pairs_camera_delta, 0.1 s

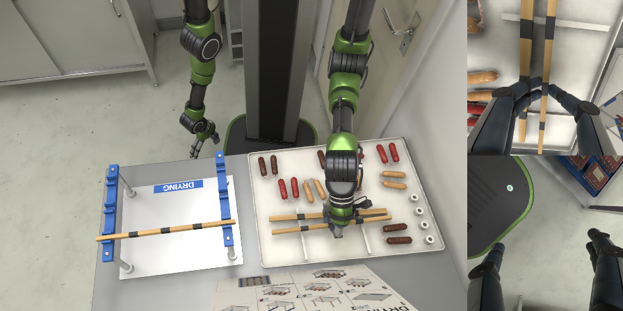R -123 -35 1575, -6 60 80, -70 55 -46, 126, tips 0 -75 146, 12 74 147, -12 74 147. L 282 197 1017, 6 49 87, 9 86 -50, 6, tips 0 12 145, 12 -11 146, -12 -11 147. Base. Camera 1820, -6 -50 -87

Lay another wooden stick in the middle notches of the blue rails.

R: position x=+0 y=+0 z=+0 thumb thumb_x=+0 thumb_y=+0 thumb_z=+0 index index_x=+0 index_y=+0 index_z=+0 middle middle_x=+0 middle_y=+0 middle_z=+0 | L: position x=-10 y=-29 z=-49 rotation rx=+0.1 ry=+0.0 rz=+0.0 grip=-6 thumb thumb_x=+0 thumb_y=-7 thumb_z=-3 index index_x=+0 index_y=+7 index_z=-2 middle middle_x=+0 middle_y=+7 middle_z=-2 | base forward=+0 left=+0 turn_left=+0.0
